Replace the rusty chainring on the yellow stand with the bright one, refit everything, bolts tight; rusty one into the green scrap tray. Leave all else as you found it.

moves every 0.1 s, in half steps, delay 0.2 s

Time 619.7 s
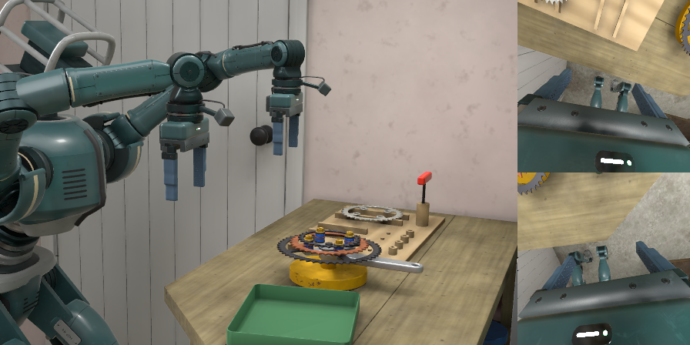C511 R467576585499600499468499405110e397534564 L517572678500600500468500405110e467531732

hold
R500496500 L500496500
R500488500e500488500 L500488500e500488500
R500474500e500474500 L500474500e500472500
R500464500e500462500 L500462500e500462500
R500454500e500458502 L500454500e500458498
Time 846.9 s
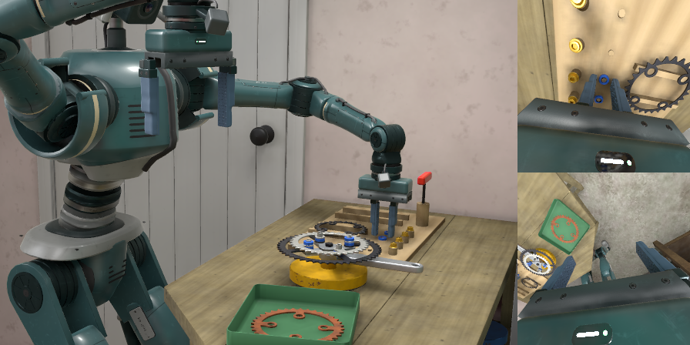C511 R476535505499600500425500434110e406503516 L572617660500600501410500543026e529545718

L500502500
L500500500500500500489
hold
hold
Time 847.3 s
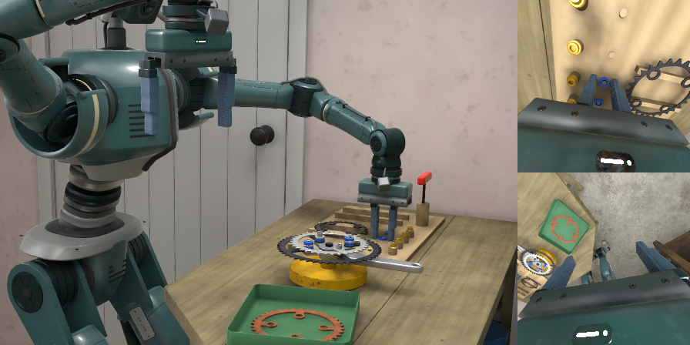C511 R476535505499600500425500434110e406503516 L572619659500600501410500543026e529545718

hold
L500500500500500500495
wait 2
L500492500
L500484500
L500472500
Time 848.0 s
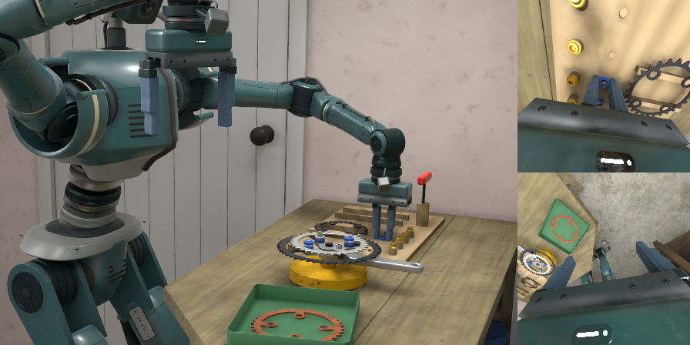C511 R476535505499600500425500434110e406503516 L572619659500600501410500543018e529545718

L500460500
L498440500
L496426497
L486428484
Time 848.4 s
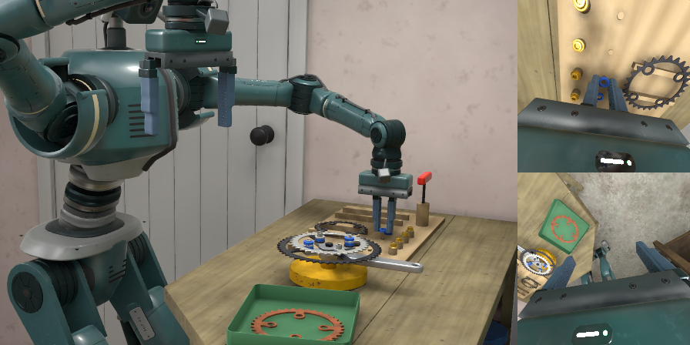C511 R476535505499600500425500434110e406503516 L572611659500600501410500543018e529542719

L472444466e504474488
L453464443e509478477
L439484427
L432496418
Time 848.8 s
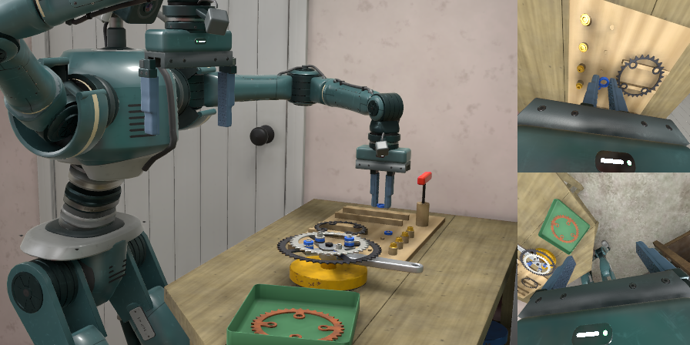C511 R476535505499600500425500434110e406503516 L567597654500600500410500543018e530537717

L431498414
L428500416
L430500416e515496433
L430500416e511492429
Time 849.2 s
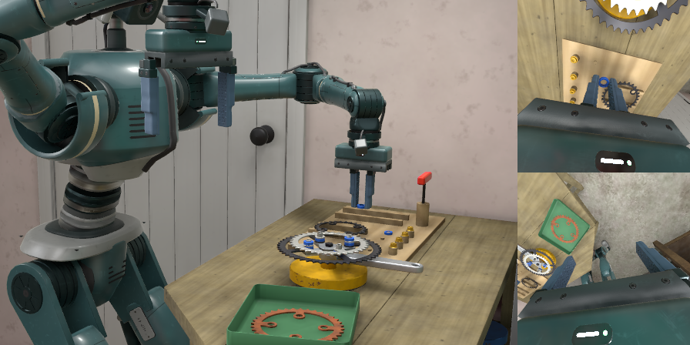C511 R476535505499600500425500434110e406503516 L553596636500600501410500543018e534537706

L432500418
L441500430
L453500441
L469508462
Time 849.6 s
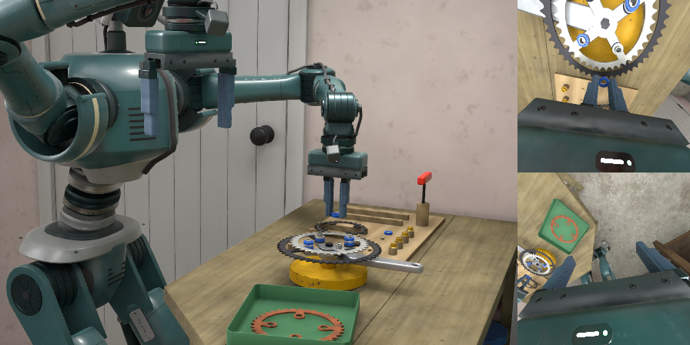C511 R476535505499600500425500434110e406504516 L538596617500600501410500543018e536536690

L485510480
L495508493
hold
hold
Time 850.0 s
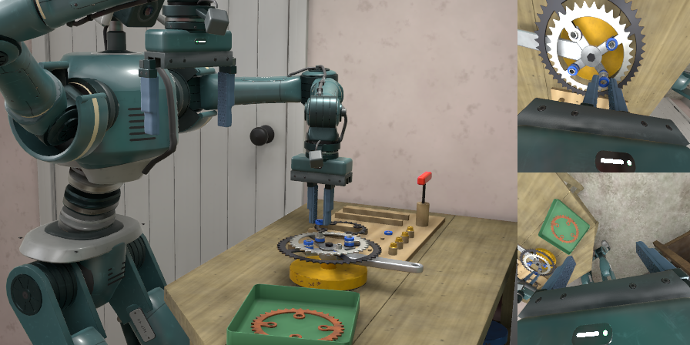C511 R476535505499600500425500434110e406504516 L532597610500600500410500543018e536537684

hold
Re496492497 L502506502
L503512504
L503516506
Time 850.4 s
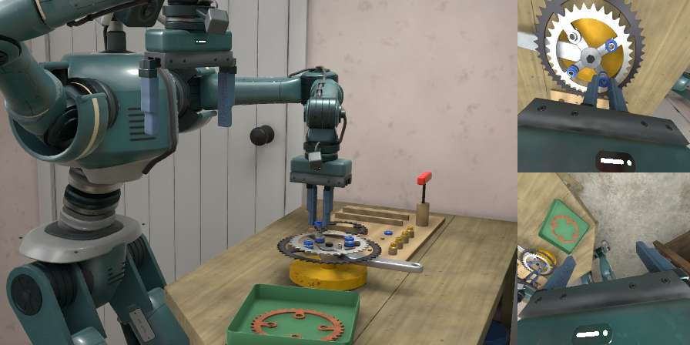C511 R476535505499600500425500434110e406503516 L532598610500600500410500543018e536537684

L503516504
L502510502
L500506502
L500506500
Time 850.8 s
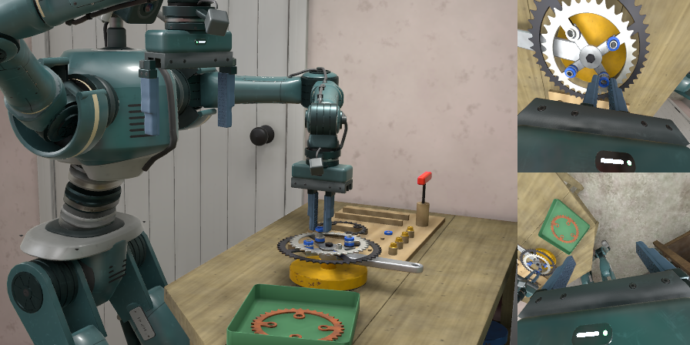C511 R476535505499600500425500434110e406503516 L533601611500600500410500543018e536538685

L500506500
L500508500
L500510500
hold
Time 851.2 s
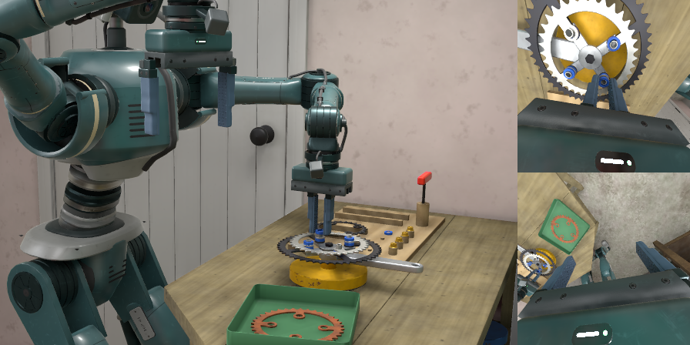C511 R476535505499600500425500434110e406503516 L532602611500600500410500543018e536539685

hold
hold
L500500500500500500510
L500500500500500500508
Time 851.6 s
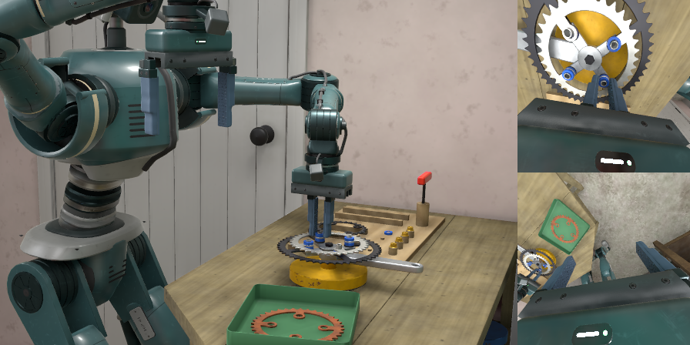C511 R476535505499600500425500434110e406503516 L532603611500600500410500543018e536539685

hold
hold
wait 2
L502490502
L505480507
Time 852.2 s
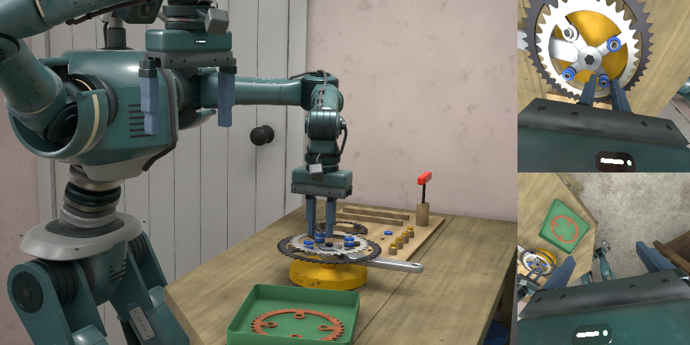C511 R476535505499600500425500434110e406503516 L532603611500600500410500543026e536539685

L519474523
L533474543500500500503
L548482565
L560492579
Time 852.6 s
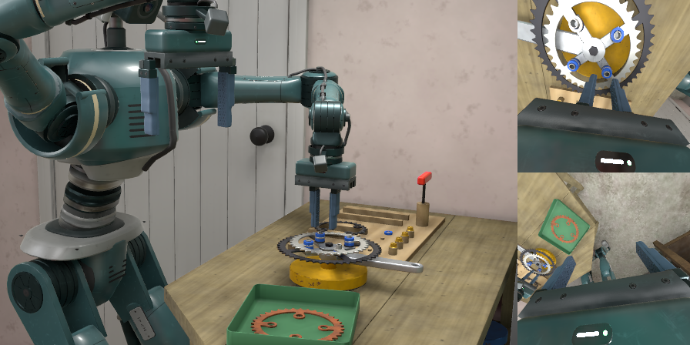C511 R476535505499600500425500434110e406503516 L536598616500600500410500543029e536537691

L566498583e487492579
L565500585
L567500586
L567500586
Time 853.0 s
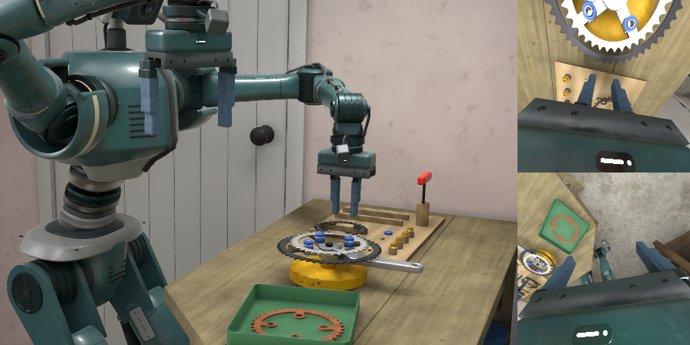C511 R476536505499600500425500434110e406504516 L550597634500600500410500543029e533536707

L565500587
L565500585
L566504583e483496538
L562510581
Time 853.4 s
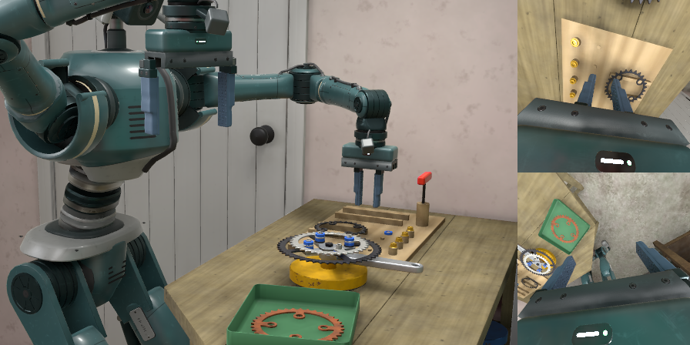C511 R476535505499600500425500434110e406503516 L565597654500600500410500543029e529538719

L552526565
L538544547
L522558529
L510562513
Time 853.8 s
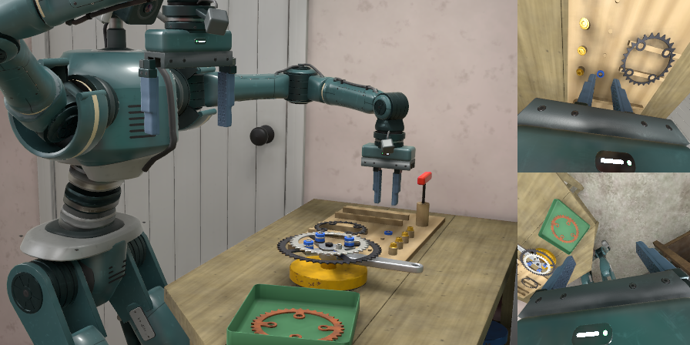C511 R476535505499600500425500434110e406503516 L576603669500600500410500543029e527539724

L504550503
L500530498
L500514500
hold
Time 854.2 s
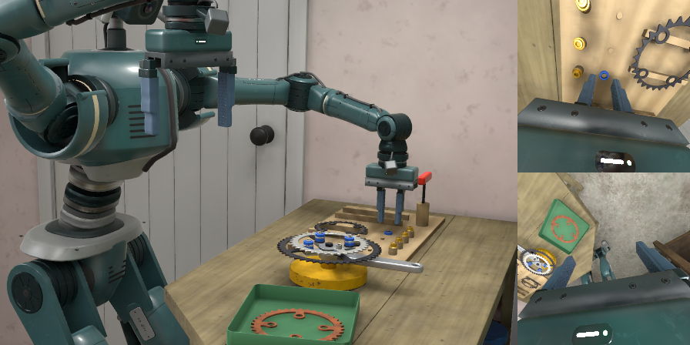C511 R476535505499600500425500434110e406503516 L577613670500600501410500543029e527543723

hold
hold
L498506500500500500497
L498512500
L500516500
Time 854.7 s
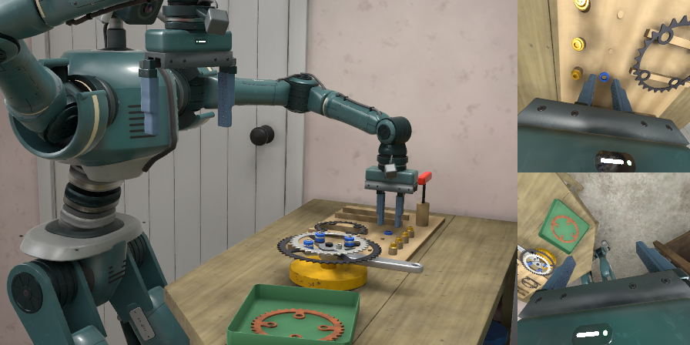C511 R476535505499600500425500434110e406503516 L577614670500600501410500543026e527544724

L500518500
L500516500
L500512500
hold
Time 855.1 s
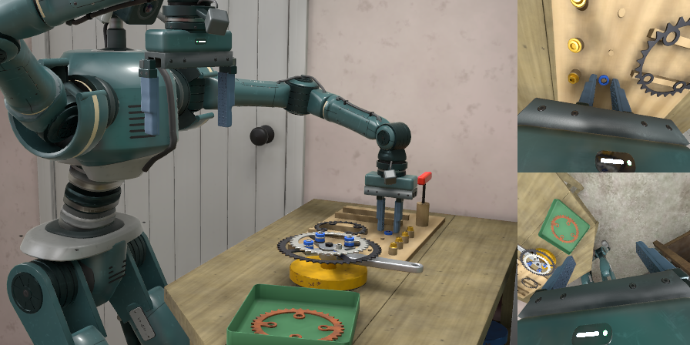C511 R476535505499600500425500434110e406503516 L577618671500600501410500543026e527545723

hold
L500502500498500500489
hold
hold
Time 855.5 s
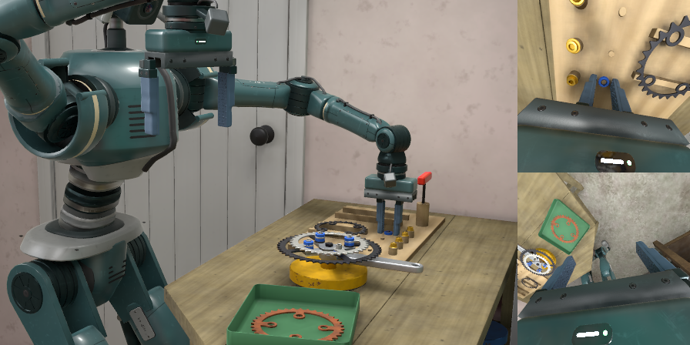C511 R476535505499600500425500434110e406503516 L577619671500600500410500543022e527545723

L500500500500500500494
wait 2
L500492500
L500484500
L500472500e502480500
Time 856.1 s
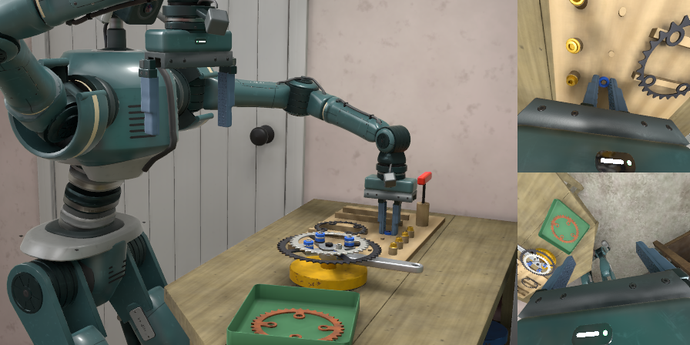C511 R476535505499600500425500434110e406503516 L577618671500600500410500543018e527545723

L500458500e499476504
L500438498
L497426494
L489428478
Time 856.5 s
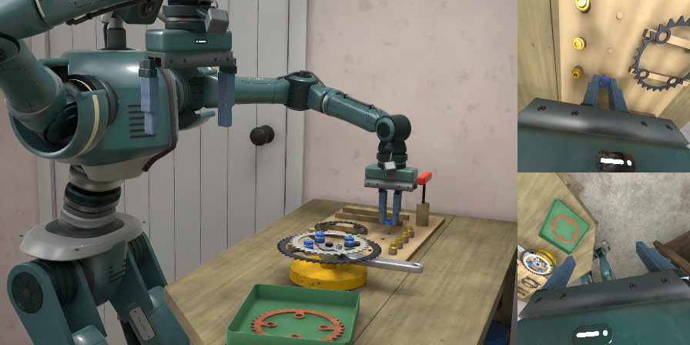C511 R476535505499600500425500434110e406503516 L577609671500600500410500543018e526541724

L479442459
L469466433
L459486414
L452496403e524494445
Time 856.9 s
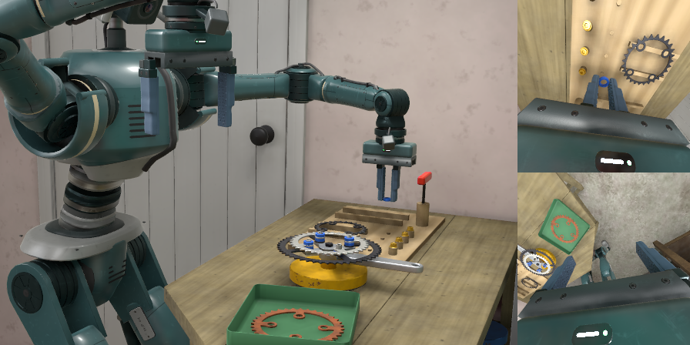C511 R476535505499600500425500434110e406503516 L573596661500600500410501543018e528537722

L451498401e525492435
L453500401e521492432
L453502401
L453500401
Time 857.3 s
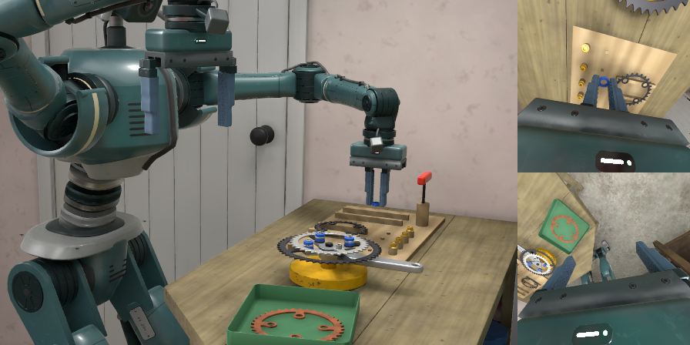C511 R476535505499600500425500434110e406503516 L562596640500600500410500543018e533536708

L451498399
L451500401
L453500401500500500500
L453500401e496498409
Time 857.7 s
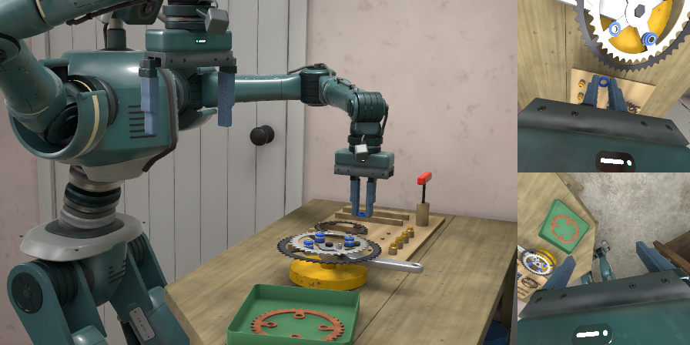C511 R476535505499600500425500434110e406503516 L552596617500600500410500543018e536537690

L454500403e490496410
L461502416e486498422
L469502433
L480504455
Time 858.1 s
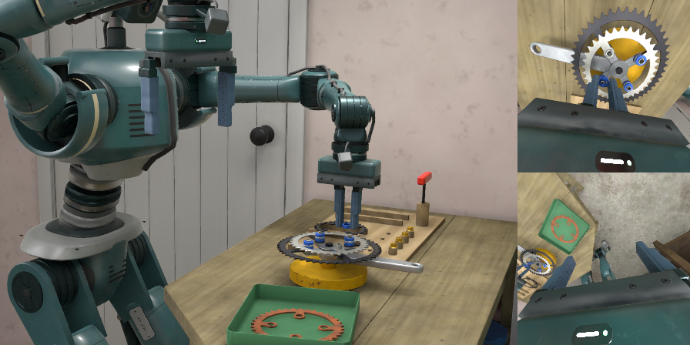C511 R476536505499600500425500434110e406503516 L542596596500600500410500543018e534536670

L487510476
L495508491
hold
hold
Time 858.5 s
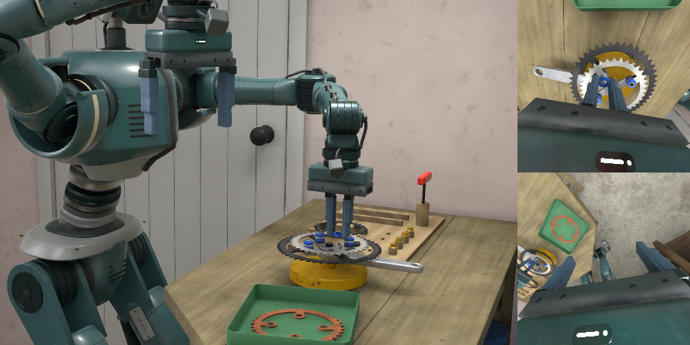C511 R476535505499600500425500434110e406503516 L539597590500600500410500543018e532537664

hold
L502506502
L503514504
L503516506
L501512506
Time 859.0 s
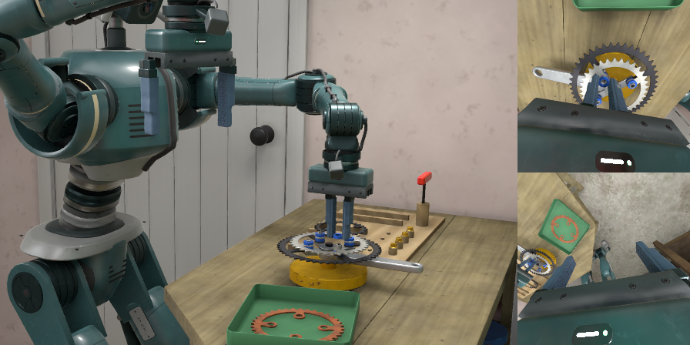C511 R476535505499600500425500434110e406503516 L539598590500600500410500543018e532538664

L500510502
L500508500
L500506500
L500508500
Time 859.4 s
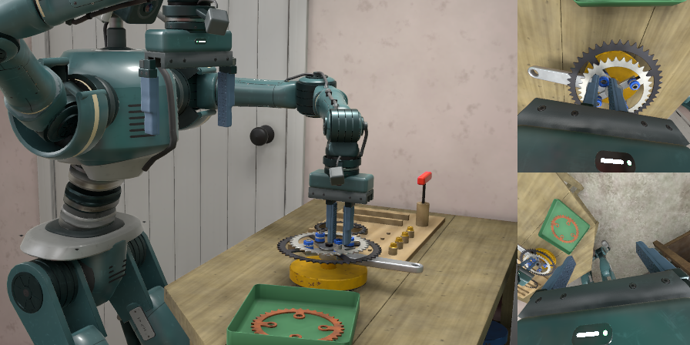C511 R476535505499600500425500434110e406503516 L540601591500600500410500543018e532539665

L500510500
L500510500
hold
hold
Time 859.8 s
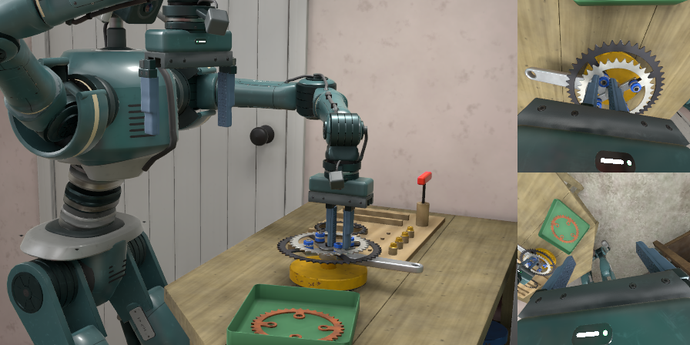C511 R476535505499600500425500434110e406503516 L540603591500600500410500543018e532540665

hold
L500500500500500500510
L500500500500500500508
hold
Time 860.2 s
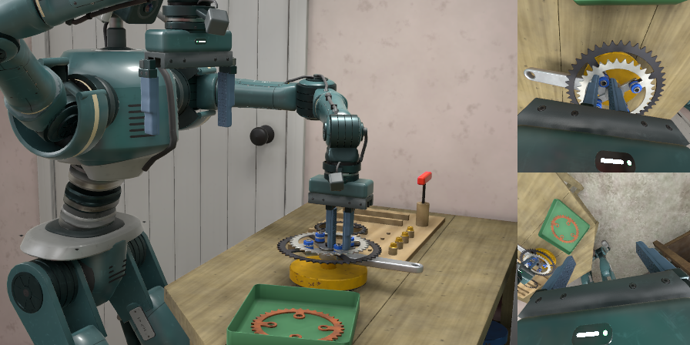C511 R476535505499600500425500434110e406503516 L540603591500600500410500543023e532540665

hold
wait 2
L500490502
L501478510
L499472534
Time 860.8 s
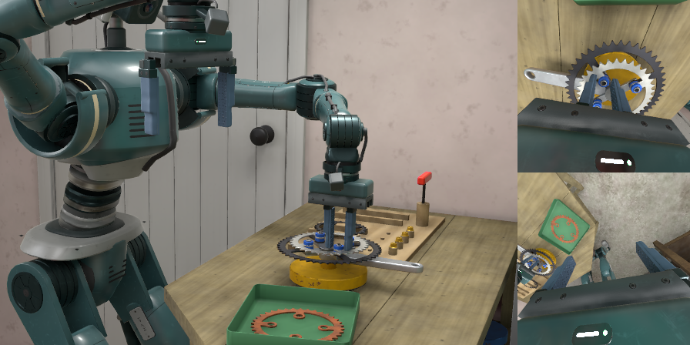C511 R476535505499600500425500434110e406503516 L540603591500600500410500543026e532540665

L500472561500500500496e514480560
L499482587e515482585
L498494605e511488600
L497500613
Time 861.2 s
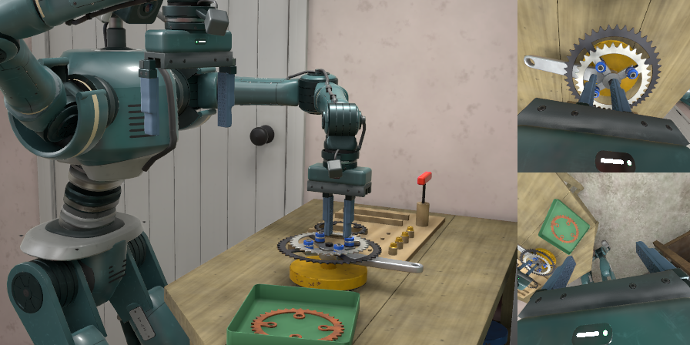C511 R476535505499600500425500434110e406503516 L540597601501600500410501543022e535536678

L497500615
L497500615
L497502615
L497502615
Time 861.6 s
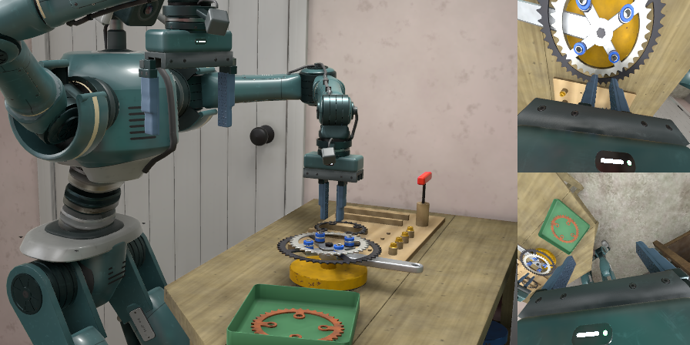C511 R476535505499600500425500433110e406504516 L539597625501600499410501543022e534536703

L499500615e457496609
L499500615
L497502611
L497514600
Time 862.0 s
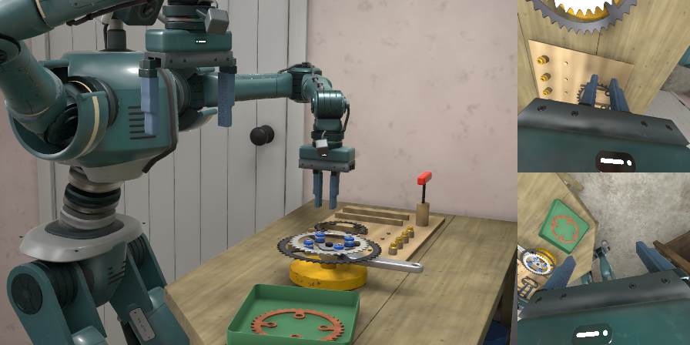C511 R476535505499600500425500433110e406503516 L538597648501600499410501543022e528536722

L499528585
L498548558
L500558532
L500548514
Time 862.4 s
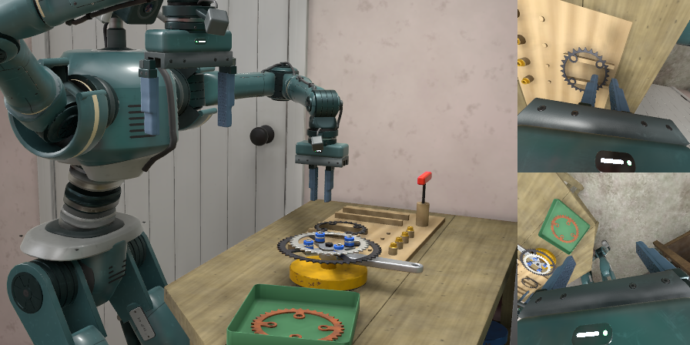C511 R476535505499600500425500434110e406503516 L537601671500600500410500543022e513539743

L499530504
L500514500
hold
hold
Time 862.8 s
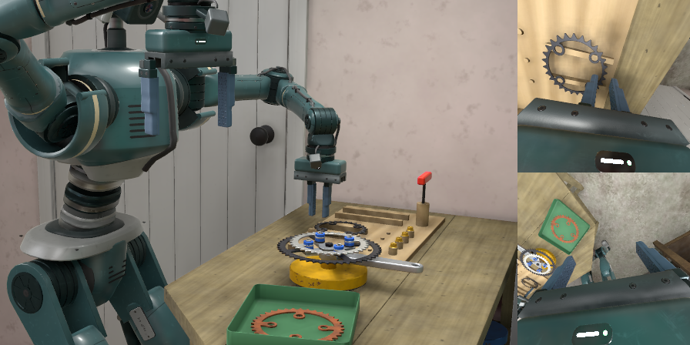C511 R476535505499600500425500434110e406503516 L537610674500600500410500543022e512541743

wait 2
L500506500
L500514500
L500520500
L500520500
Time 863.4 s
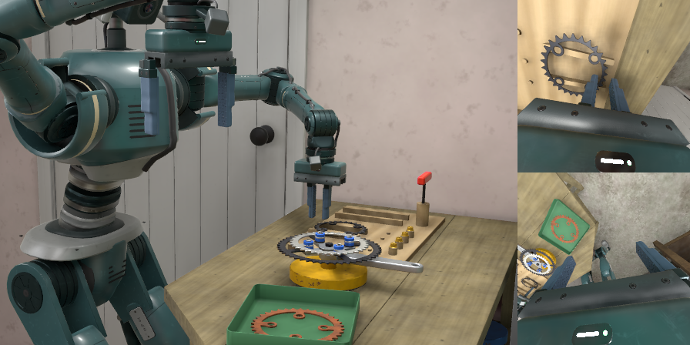C511 R476535505499600500425500434110e406503516 L537612674500600500410500543022e512542743

L500516500
L500512498
L500508500
hold
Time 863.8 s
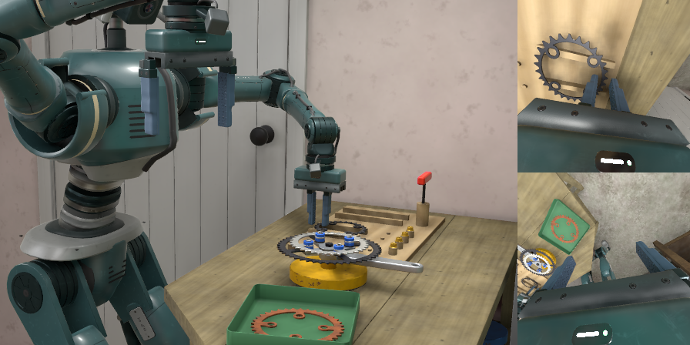C511 R476535505499600500425500434110e406503516 L537615674500600500410500543022e513542743

L500500500
L500500500500500500478
hold
hold
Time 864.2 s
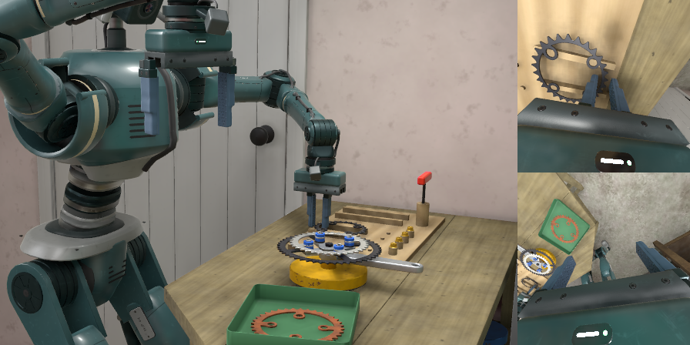C511 R476535505499600500425500434110e406503516 L537616674500600500410500543022e513543743

hold
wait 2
L500492500
L500482500
L500466500
